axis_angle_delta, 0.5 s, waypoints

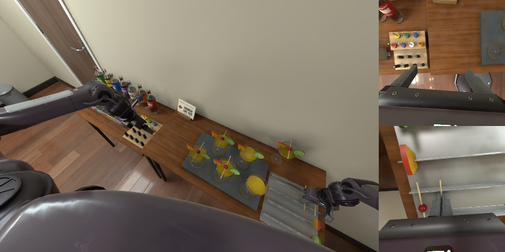R 351 -531 35, 0 0 -100, 27 96 0, 2. L 473 342 243, 27 -13 -96, -43 -90 0, 110. Base. Camera 126 16 821, 56 14 -81, 23 -97 0

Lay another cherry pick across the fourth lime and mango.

right position: 0.0 0.0 3.6; rotation: -0.37 -0.07 0.93 0.5; gripper: 0.4
left gripper: 10.9
base: 0.0 0.1 0.0
